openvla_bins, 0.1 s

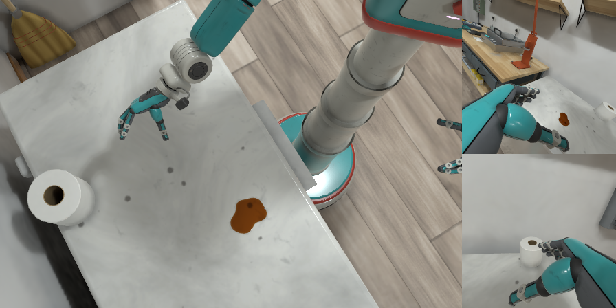R -159 -33 829, -9 88 47, -99 -3 -12, 63, tips 10 -8 81, 14 69 82, 3 70 83, -8 70 80, -19 69 68. L 352 -15 754, -95 3 31, -1 -100 9, 63, tips 10 8 81, 14 -69 82, 3 -70 83, -8 -70 80, -19 -69 68. Camera 1865, -1 -23 -97

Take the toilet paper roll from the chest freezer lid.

128 128 128 128 128 128 255 128 128 128 128 128 128 128 128 128 128 128 128 128 128 128 128 129 131 128 128 128 255 128 128 128 128 128 128 128 128 128 128 128 128 128 128 128
